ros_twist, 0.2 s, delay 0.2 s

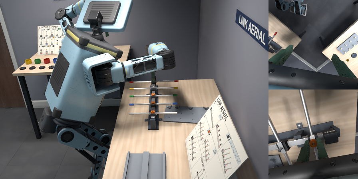R 479 -4 863, 0 0 -100, 50 87 0, 20. L 289 356 1136, 0 0 -100, 0 100 0, 110. Base. Camera -296 -1437 1628, 36 81 -46, 90 -43 -7

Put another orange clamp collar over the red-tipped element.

right_twist: {linear: {x: 0.000, y: 0.000, z: -0.014}, angular: {x: 0.00, y: 0.00, z: 0.00}}
right_gripper: {position: 0.000}
left_twist: {linear: {x: 0.000, y: 0.000, z: 0.000}, angular: {x: 0.00, y: 0.00, z: 0.00}}
left_gripper: {position: 0.110}
cmd_vel: {linear: {x: 0.000, y: 0.000}, angular: {z: 0.00}}
